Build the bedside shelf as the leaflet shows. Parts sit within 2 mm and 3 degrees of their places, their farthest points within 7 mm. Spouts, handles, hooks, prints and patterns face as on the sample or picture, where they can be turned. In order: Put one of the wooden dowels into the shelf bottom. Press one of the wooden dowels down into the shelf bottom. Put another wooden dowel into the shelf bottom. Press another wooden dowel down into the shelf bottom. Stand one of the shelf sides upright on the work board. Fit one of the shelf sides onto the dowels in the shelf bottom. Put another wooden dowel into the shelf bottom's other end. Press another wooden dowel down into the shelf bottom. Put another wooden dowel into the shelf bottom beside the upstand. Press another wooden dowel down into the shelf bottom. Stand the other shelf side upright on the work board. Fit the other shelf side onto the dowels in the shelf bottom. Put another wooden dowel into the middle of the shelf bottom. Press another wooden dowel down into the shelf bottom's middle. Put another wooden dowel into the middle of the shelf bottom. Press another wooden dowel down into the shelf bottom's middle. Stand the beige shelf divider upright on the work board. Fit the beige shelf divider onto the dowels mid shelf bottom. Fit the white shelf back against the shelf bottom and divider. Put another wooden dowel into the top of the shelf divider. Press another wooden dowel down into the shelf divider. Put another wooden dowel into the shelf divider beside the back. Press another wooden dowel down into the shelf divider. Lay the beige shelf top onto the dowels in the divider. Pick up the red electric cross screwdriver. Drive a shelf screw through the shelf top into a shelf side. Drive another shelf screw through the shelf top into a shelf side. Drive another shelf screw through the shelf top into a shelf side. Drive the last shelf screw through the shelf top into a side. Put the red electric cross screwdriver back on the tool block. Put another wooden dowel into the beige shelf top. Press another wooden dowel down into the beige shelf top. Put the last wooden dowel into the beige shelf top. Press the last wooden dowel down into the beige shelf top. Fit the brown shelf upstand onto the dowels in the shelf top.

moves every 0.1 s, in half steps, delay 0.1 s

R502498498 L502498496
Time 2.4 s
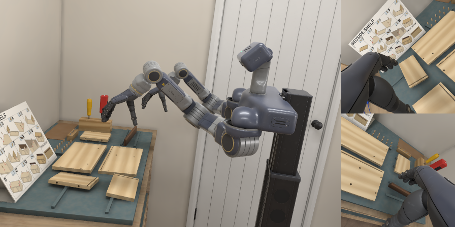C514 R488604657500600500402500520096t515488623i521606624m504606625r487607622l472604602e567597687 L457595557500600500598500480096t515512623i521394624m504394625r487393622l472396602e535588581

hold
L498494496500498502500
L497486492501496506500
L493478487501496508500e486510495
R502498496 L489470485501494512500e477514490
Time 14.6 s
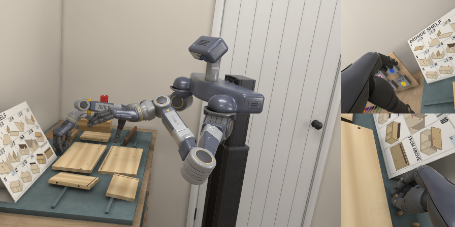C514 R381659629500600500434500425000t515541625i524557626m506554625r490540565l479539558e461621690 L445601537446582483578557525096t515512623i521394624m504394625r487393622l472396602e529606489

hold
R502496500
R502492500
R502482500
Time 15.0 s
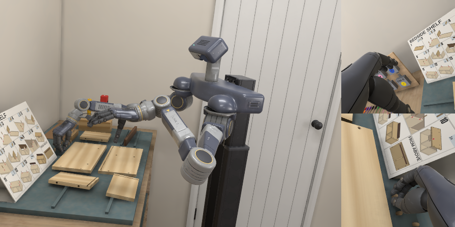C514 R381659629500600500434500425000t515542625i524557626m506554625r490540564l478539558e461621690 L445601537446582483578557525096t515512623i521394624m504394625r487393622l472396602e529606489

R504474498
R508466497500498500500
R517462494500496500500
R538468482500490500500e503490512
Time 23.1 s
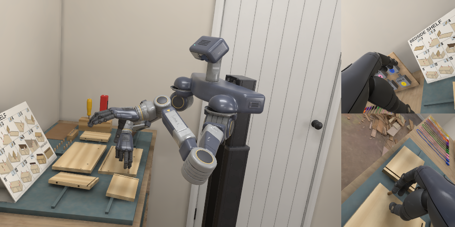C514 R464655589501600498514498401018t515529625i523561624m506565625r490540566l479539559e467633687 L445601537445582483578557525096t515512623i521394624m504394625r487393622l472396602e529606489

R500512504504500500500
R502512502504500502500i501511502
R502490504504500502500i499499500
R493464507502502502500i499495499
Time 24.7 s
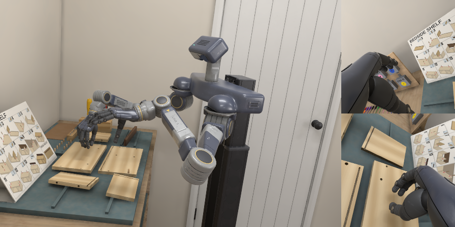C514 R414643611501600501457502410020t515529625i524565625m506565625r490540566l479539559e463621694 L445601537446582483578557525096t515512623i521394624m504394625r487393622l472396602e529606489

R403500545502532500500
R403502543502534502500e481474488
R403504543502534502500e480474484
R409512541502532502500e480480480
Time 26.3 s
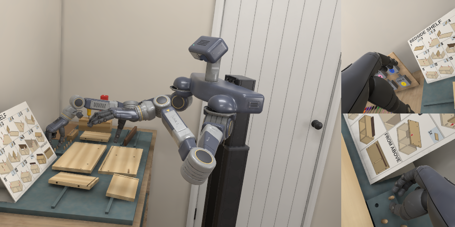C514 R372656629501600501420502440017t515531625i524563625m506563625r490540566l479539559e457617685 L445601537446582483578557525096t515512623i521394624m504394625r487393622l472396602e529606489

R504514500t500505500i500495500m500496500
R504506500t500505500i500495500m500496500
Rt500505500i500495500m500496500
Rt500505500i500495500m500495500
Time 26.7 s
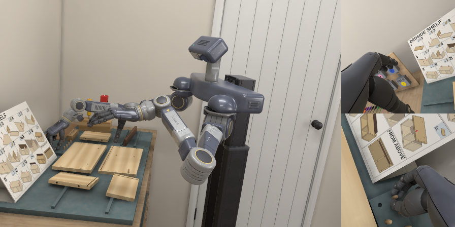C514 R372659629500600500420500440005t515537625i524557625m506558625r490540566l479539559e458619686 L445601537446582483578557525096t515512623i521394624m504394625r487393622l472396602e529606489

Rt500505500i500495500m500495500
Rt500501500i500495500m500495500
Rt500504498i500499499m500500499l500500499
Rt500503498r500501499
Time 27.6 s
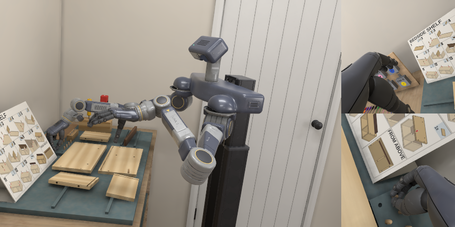C514 R372659629500600500420500440000t515541624i524554625m506556625r490541564l479539558e458619686 L445601537446582483578557525096t515512623i521394624m504394625r487393622l472396602e529606489

R502484500
R502474500
R506466497498498500500
R517462492498494500500
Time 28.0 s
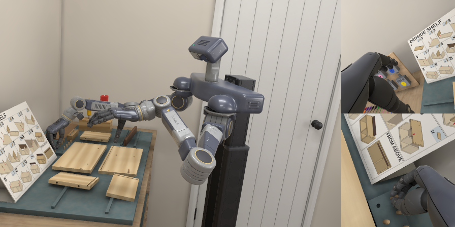C514 R372656629500600500420500440000t515541624i524554625m506556625r490541564l479539558e457618686 L445601537446582483578557525096t515512623i521394624m504394625r487393622l472396602e529606489

R538468480500486500500e503492512
R562478466500478500500
R581488454500472500500
R592496447500468500500
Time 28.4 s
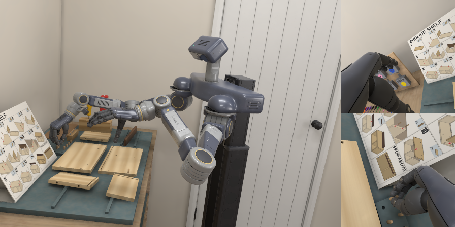C514 R380650625500600500426500433000t515541624i524554625m506556625r490541564l479539558e458617689 L445601537446582483578557525096t515512623i521394624m504394625r487393622l472396602e529606489

R596500445500468500500e515520510
R596500445500466500500e511514507
R594498447500466498500
R594500445500466498500
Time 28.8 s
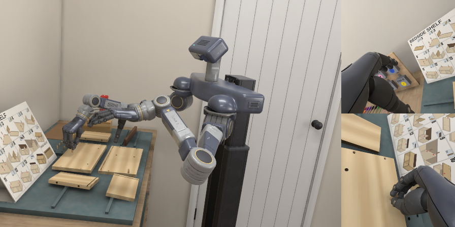C514 R400649613499600500445499417000t515541624i524554625m506556625r490541564l479539558e462622691 L445601537446582483578557525096t515512623i521394624m504394625r487393622l472396602e529606489

R594500445500466500500
R594502445500466500500
R596506447500468498500e497510486
R594508447500468498500e496508483
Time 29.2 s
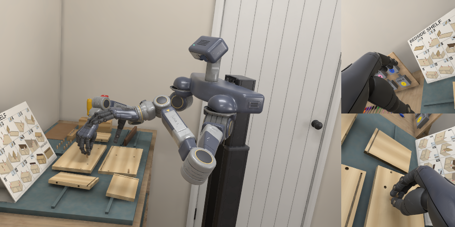C514 R420649601499600500468500405000t515541624i524554625m506556625r490541564l479539558e463625689 L445601537446582483578557525096t515512623i521394624m504394625r487393622l472396602e529606489

R590510449498468498500e496510478
R583512452498470500500
R562510464500478500500
R538506480500486500500
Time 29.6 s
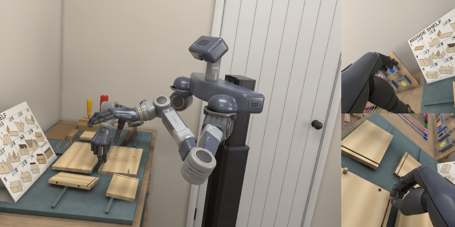C514 R440652590500600500491500400000t515541624i524554625m506556625r490541564l479539558e462627685 L445601536446582483578557525096t515512623i521394624m504394625r487393622l472396602e529606489

R519502492
hold
hold
hold
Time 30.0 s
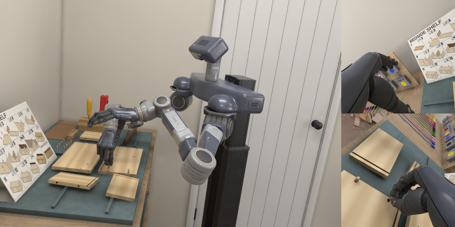C514 R445653587500600500497500400000t515541624i524554625m506556625r490541564l479539558e462628683 L445601537446582483578557525096t515512623i521394624m504394625r487393622l472396602e529606489

hold
hold
R500500502
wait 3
R502502502498500502500
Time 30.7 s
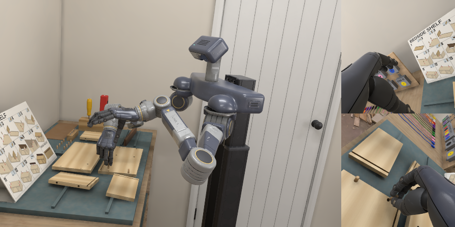C514 R444653587500600500497500400000t515541624i524554625m506556625r490541564l479539558e462628683 L445601536446582483578557525096t515512623i521394624m504394625r487393622l472396602e529606489

R502508502496500504500
R504514504494500503500
R504516504
R502512502
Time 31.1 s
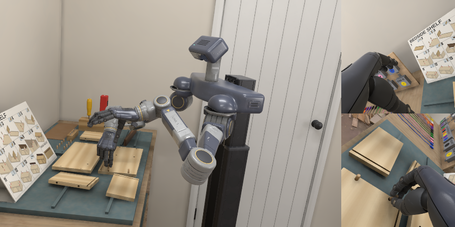C514 R445655588498600496497496400000t515541624i524554625m506556625r490541564l479539558e464631685 L445601536446582483578557525096t515512623i521394624m504394625r487393622l472396602e529606489

R502510500
hold
hold
hold
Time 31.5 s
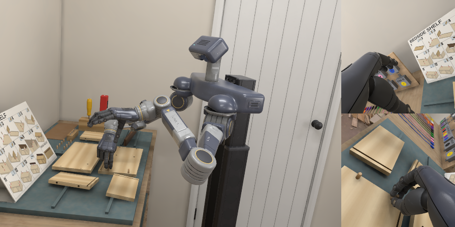C514 R445657588498600496497496400000t515541624i524553625m506556625r490541564l479539558e466632685 L445601537446582483578557525096t515512623i521394624m504394625r487393622l472396602e529606489

Rt500501500i499500500m501500500
Rt500496500i500504500m500504500r500500501l500500501
Rt500491500i500509500m500507500r500500502l500500502
Rt500489500i501510500m500508500
Ri500508500
Ri500504500
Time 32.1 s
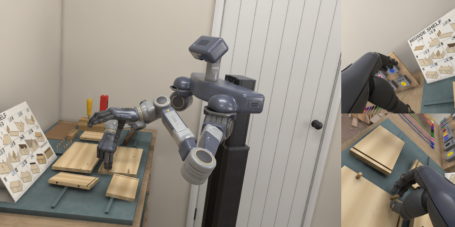C514 R445657587498600496497496400016t515532624i524562625m506563625r490541566l478539559e466632685 L445601536446582483578557525096t515512623i521394624m504394625r487393622l472396602e529606489

hold
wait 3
R500498502
R500496502
R502488502
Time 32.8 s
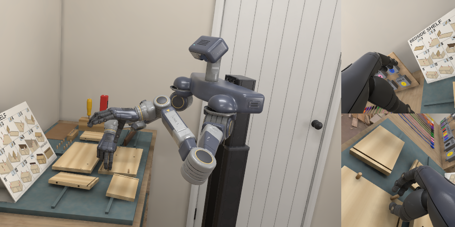C514 R444657587498600496497496400020t515529624i524565625m506565625r490541566l478539559e466632685 L445601536446582483578557525096t515512623i521394624m504394625r487393622l472396602e529606489

R504480500
R500476504
R495478512502500498500
R492486517504500496500
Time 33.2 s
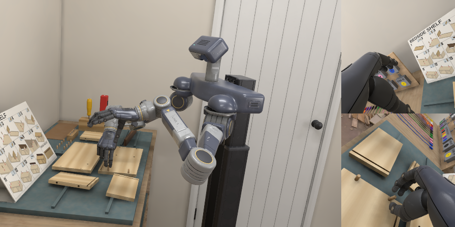C514 R444653588498600496497496400020t515529624i524565625m506565625r490541566l478539559e464631685 L445601536446582483578557525096t515512623i521394624m504394625r487393622l472396602e529606489

R492494517504498496500
R495498512504500498500
R499498506502500500500
hold
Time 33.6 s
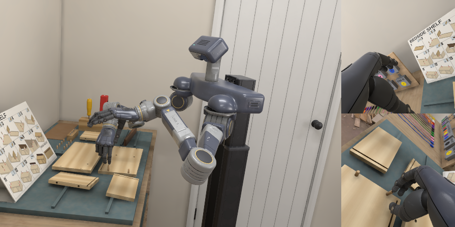C514 R443652591500600500497500400020t515529624i524565625m506565625r490541566l478539559e463629686 L445601537446582483578557525096t515512623i521394624m504394625r487393622l472396602e529606489

hold
hold
R500506500
R500516498500502500500
R502524498
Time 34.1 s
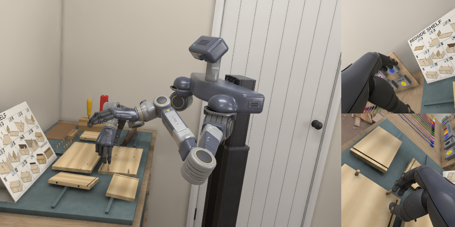C514 R442652591500600500498500400020t515529624i524565625m506565625r490541566l478539559e463629686 L445601536446582483578557525096t515512623i521394624m504394625r487393622l472396602e529606489

R504530500
R502530502i500501501
R502524504i500502502
R501522506i500504502
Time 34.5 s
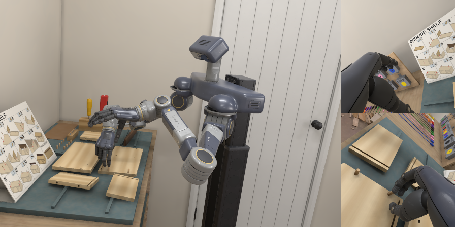C514 R443655590500600498497498400019t515529624i523562623m506565625r490541566l478539559e465631685 L445601537445582483578557525096t515512623i521394624m504394625r487393622l472396602e529606489

R501524506i501505503
R501526506i501506503
Ri501507503
Ri501508503
R501528508i501509503
hold
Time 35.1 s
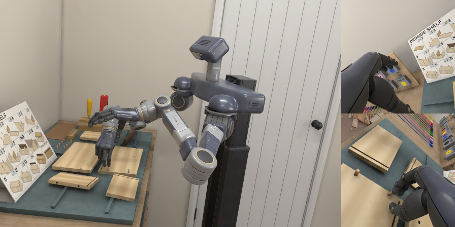C514 R443655590500600497497497400018t515529624i523560624m506565625r490541566l478539559e465631685 L445601536445582483578557525096t515512623i521394624m504394625r487393622l472396602e529606489

Ri502510503
Ri502511504
Ri502511504
Ri502512504
R502526504
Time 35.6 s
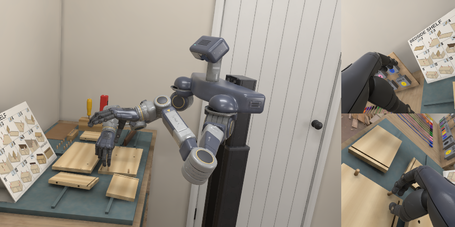C514 R443655590500600496496496400019t515529624i523561625m506565625r490541566l478539559e465632686 L445601537445582483578557525096t515512623i521394624m504394625r487393622l472396602e529606489

R502520504i502513503
R502508504
R502490502i502513502
R502472500
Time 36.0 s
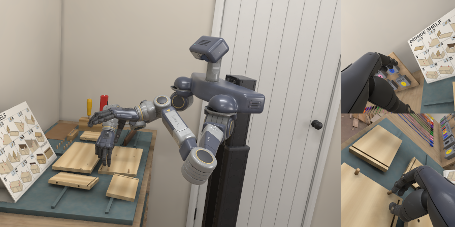C514 R442654591500600498497498400020t515529624i524563626m506565625r490541566l478539559e465631686 L445601537446582483578557525096t515512623i521394624m504394625r487393622l472396602e529606489

R504456500i499499499
R506458501i498492498
R504472500i499491498
R502486500
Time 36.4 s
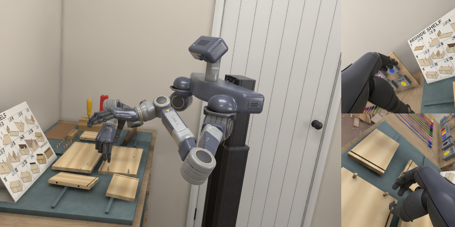C514 R442647591500600500497500400023t515529624i524570627m506565625r490541566l478539559e462627684 L445601536446582483578557525096t515512623i521394624m504394625r487393622l472396602e529606489

R502494502i500497499
R502498502
hold
hold
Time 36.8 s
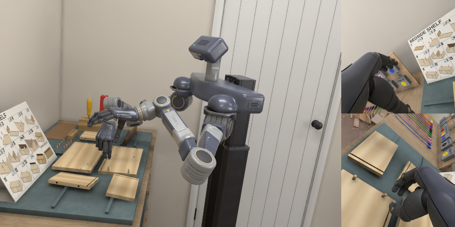C514 R443646591500600500497500400020t515529624i524564625m506565625r490541566l478539559e461626684 L445601536446582483578557525096t515512623i521394624m504394625r487393622l472396602e529606489

R502496500 L502496502
R502486500e496480502 L502486500e500488500
R502470502e498464502 L502470500e500472500
R502458502e498458500 L502456500e500460500
R502448502e496454496 L504448502e494454501
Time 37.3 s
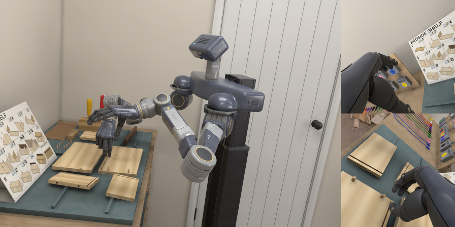C514 R443642591500600500497500400020t515529624i524564625m506565625r490541566l478539559e461622685 L445598536446582483578557525096t515512623i521394624m504394625r487393622l472396602e529602489

R502452500e496456496 L504452502e496456502
R502456500e498458496 L502456502e498458500
R502460500e500460498 L502460500e500460500
R502462502e500460498 L502460500e500462500
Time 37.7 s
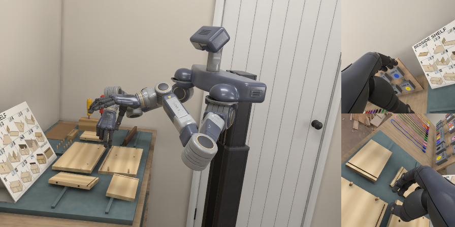C514 R443632591500600500497500400020t515529624i524564625m506565625r490541566l478539559e460612684 L445587537446582483578557525096t515512623i521394624m504394625r487393622l472396602e529593489

R502462502e500460498 L502460500e500462500
R502458502e498460498 L502458502e500460500
R502460500e498460498 L502460502e500462500
R502464500e500462498 L502464502e500466500
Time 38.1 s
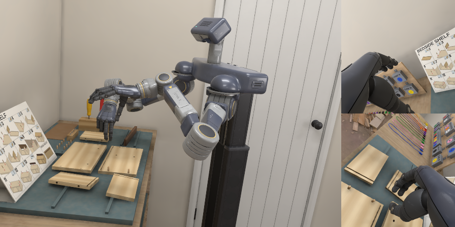C514 R442623591500600500497500400020t515529624i524564625m506565625r490541566l478539559e460604684 L445578536446582483578557525096t515512623i521394624m504394625r487393622l472396602e529584489

R502474502e504468498 L502474500e504470500
R502488502e504482500 L504486500
Re500494498
hold
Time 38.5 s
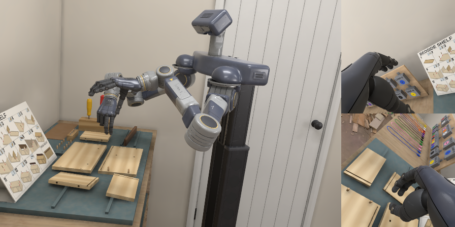C514 R442617591500600500497500400020t515529624i524564625m506565625r490541566l478539559e461597685 L445573536446582483578557525096t515512623i521394624m504394625r487393622l472396602e529577489

hold
hold
L502498502
Lt514491502i501494498m500497500
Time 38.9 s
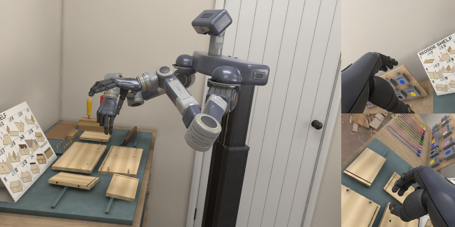C514 R442618591500600500497500400020t515529624i524564625m506565625r490541566l478539559e461597685 L445573536446582483578557525096t515512623i521394624m504394625r487393622l472396602e529578489

Lt545464498i502482491m500486497r499494498l499499499
Lt560434481i504473484m500477494r498484493l497496498
Lt542414461i505469477m500465485r496469483l493489492
Lt502417453i503480483m500471483r496475485l489481483
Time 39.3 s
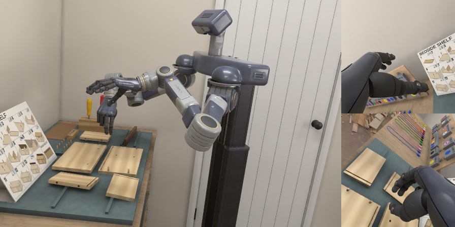C514 R442617591500600500497500400020t515529624i524564625m506565625r490541566l478539559e461597685 L445573536446582483578557525078t570467616i524374613m504375621r486382617l470395602e529578489

Lt480445467m500479484r497480484l492487488
Lt481474484i501497497m501491492
Lt490493498i501502502m501503503r499495495
Lt495506508i502512511m500541522r501520514l499505503
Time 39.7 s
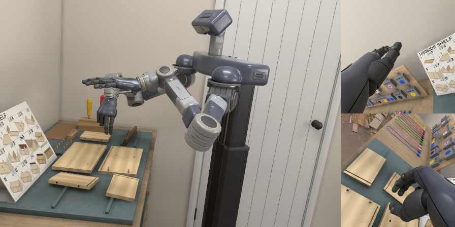C514 R442618591500600500497500400020t515529624i524564625m506565625r490541566l478539559e461597685 L445573536446582483578557525030t560399575i526359600m504349604r483357600l462381591e529577489

Lt490514515i502521516m500593508r505575518l504539515
Lt481520516i502524516m501602462r507603481l513574496
Lt478516511i501516509m501567442r506579445l516573463
Lt484507503i500509505r503534446l505542452
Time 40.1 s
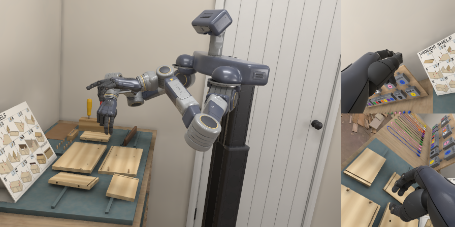C514 R442618591500600500497500400020t515529624i524564625m506565625r490541566l478539559e461597685 L445573536446582483578557525000t544414592i529382617m505454598r489449604l473440601e529578489

Lt493504501i500506503l506509465
Lt499503501m500500493r500500493
Ri500501500 Lt500504502m500499495r500499495l502499495
Rt512505500i501511502m500504502r500499501
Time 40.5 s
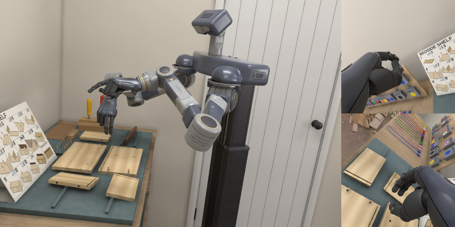C514 R442617591500600500497500400020t515529624i524564625m506565625r490541566l478539559e461597685 L445573536446582483578557525000t533420594i529389621m505460566r490463562l478463556e529578489

Rt537522493i502535499m500516504r499499516l500500504 Lt499501500
Rt549540479i503558488m500559498r497519544l498505525
Rt539554463i501560476m499574485r493569550l489538544
Rt507556456i500542476m498566474r493601517l485575528
